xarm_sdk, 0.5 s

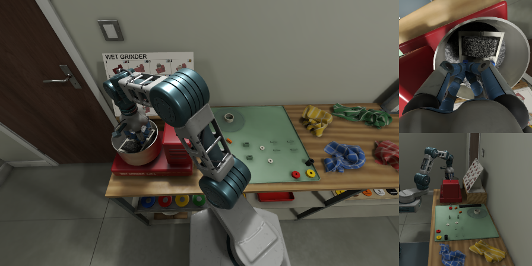R 457 415 185, 0 1 -100, 90 44 0, 0, tips 0 -9 159, 11 0 158, 0 9 158, -10 0 159. Base. Camera 14 162 775, 62 0 -79, -1 -100 0
arm.set_servo_cartesian([457.0, 415.3, 184.9, 179.9, -0.3, 116.0])
arm.set_gripper_position(0)
arm.move_thumb(0.0, -8.7, 158.5)
arm.move_index(10.6, 0.0, 158.3)
arm.move_middle(0.0, 9.4, 158.1)
arm.move_ring(-10.4, 0.0, 158.5)
base.move(0.0, 0.0, 0.0)

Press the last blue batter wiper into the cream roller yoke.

arm.set_servo_cartesian([456.8, 415.0, 169.5, 180.2, -0.2, 116.0])
arm.move_thumb(0.0, 4.5, 151.2)
arm.move_index(-7.6, 0.0, 147.9)
arm.move_middle(0.0, -7.4, 147.6)
arm.move_ring(7.7, 0.0, 148.1)
